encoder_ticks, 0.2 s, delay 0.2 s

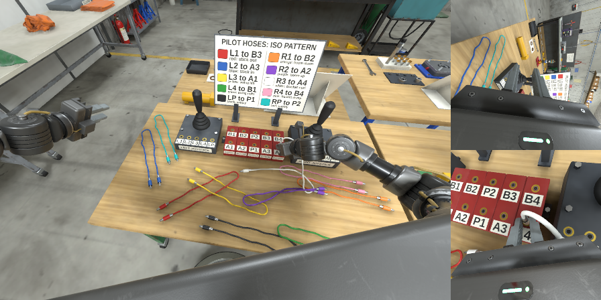R joints 24 52 -40 109 -38 -48 -93, 557 -345 72, 66 7 -75, 11 -99 0, 16. L joints 89 65 -102 116 -15 -28 -19, 635 301 305, 83 -35 -44, 20 -56 81, 27. Torso joints 803. Base. Head -10 53. Camera 123 -13 691, 59 -11 -80, -18 -98 0
2318,2643,1598,3291,1611,1507,985,16,3060,2786,890,3373,1876,1728,1836,27,803,0,0,2048,1930,2652

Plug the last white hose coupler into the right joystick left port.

2319,2651,1602,3305,1590,1504,1007,28,3060,2786,890,3373,1876,1727,1836,27,804,0,0,2048,1930,2652
